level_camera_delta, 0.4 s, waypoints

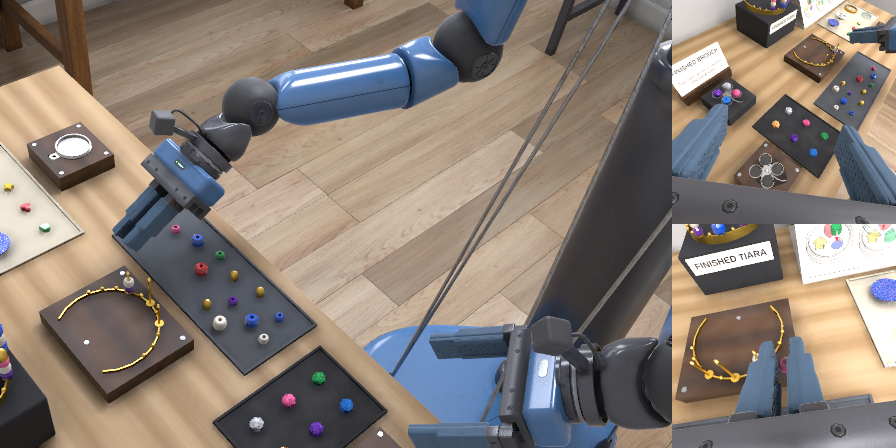R -165 774 695, -62 55 -57, -68 0 74, 12. L 175 638 410, -82 53 23, 27 0 96, 94. Base. Camera 861, 9 72 69, 99 -12 0

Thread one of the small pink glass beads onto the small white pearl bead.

R503498461500498500495 L500500500 B500500500
